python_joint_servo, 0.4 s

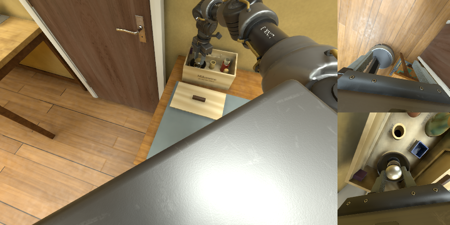R joints 80 34 -120 34 -61 23 7, 608 -518 101, 0 0 -100, -100 -4 0, 42. L joints 125 55 -128 128 -72 10 -144, 412 371 318, 0 0 -100, 84 -54 0, 110. Torso joints 863. Base. Head -30 62. Camera 107 -32 739, 41 -23 -88, -50 -87 0
right.servo_j([1.388, 0.587, -2.094, 0.596, -1.058, 0.406, 0.121])
right.gripper.move(0.042)
left.servo_j([2.178, 0.955, -2.229, 2.233, -1.252, 0.178, -2.520])
left.gripper.move(0.110)
torso.move(0.863)
base.move(0.000, 0.000, 0.000)
head.move(-0.522, 1.082)

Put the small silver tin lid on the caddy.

right.servo_j([1.349, 0.554, -2.117, 0.529, -1.026, 0.442, 0.116])
right.gripper.move(0.032)
